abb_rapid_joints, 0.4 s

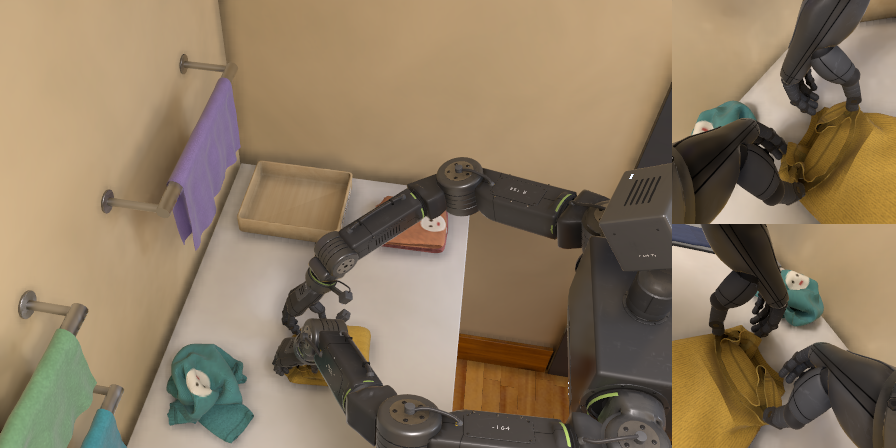R joints 76 32 -90 75 75 -52 22, 616 -118 839, -19 1 -98, 89 42 -17, 41, tips 12 13 105, 17 66 105, 3 66 105, -10 66 102, -23 68 92. L joints 90 9 -115 69 77 -45 57, 608 -22 839, -18 -4 -98, -95 25 16, 40, tips 13 -13 105, 18 -65 106, 3 -66 106, -11 -66 102, -23 -68 92. Torso joints 694. Base. Camera 395 707 2121, 13 -65 -75, -98 -19 0
T_ROB_R: MoveAbsJ [75.9,32.0,-90.1,74.6,74.9,-52.0,22.5], vmax, fine, tool0;
T_ROB_R: g_MoveTo 40.8;
T_ROB_R: Set_thumb [12.4,12.5,104.8];
T_ROB_R: Set_index [17.3,65.7,105.1];
T_ROB_R: Set_middle [3.3,66.1,105.1];
T_ROB_R: Set_ring [-10.4,66.1,102.0];
T_ROB_R: Set_little [-23.3,67.7,92.0];
T_ROB_L: MoveAbsJ [89.5,9.4,-114.6,68.5,77.2,-45.3,57.2], vmax, fine, tool0;
T_ROB_L: g_MoveTo 40.2;
T_ROB_L: Set_thumb [13.0,-12.9,104.6];
T_ROB_L: Set_index [17.8,-65.4,105.5];
T_ROB_L: Set_middle [3.2,-66.0,105.8];
T_ROB_L: Set_ring [-10.6,-65.7,102.0];
T_ROB_L: Set_little [-23.2,-67.8,91.7];
Set_torso [694.2];
Set_base [0.0,0.0,0.0];

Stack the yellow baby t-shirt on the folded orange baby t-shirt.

T_ROB_R: MoveAbsJ [74.5,31.0,-88.8,70.8,73.0,-45.8,20.6], vmax, fine, tool0;
T_ROB_R: g_MoveTo 40.2;
T_ROB_R: Set_thumb [12.4,12.7,104.8];
T_ROB_R: Set_index [17.2,66.2,105.2];
T_ROB_R: Set_middle [3.3,65.2,105.1];
T_ROB_R: Set_ring [-10.9,66.5,101.7];
T_ROB_R: Set_little [-23.2,67.8,92.0];
T_ROB_L: MoveAbsJ [89.2,8.8,-116.4,65.2,73.7,-39.8,58.6], vmax, fine, tool0;
T_ROB_L: g_MoveTo 40.7;
T_ROB_L: Set_thumb [12.8,-13.1,104.6];
T_ROB_L: Set_index [17.8,-65.3,105.5];
T_ROB_L: Set_middle [3.2,-66.2,105.8];
T_ROB_L: Set_ring [-10.6,-65.7,101.9];
T_ROB_L: Set_little [-22.8,-67.4,91.6];
Set_torso [695.1];
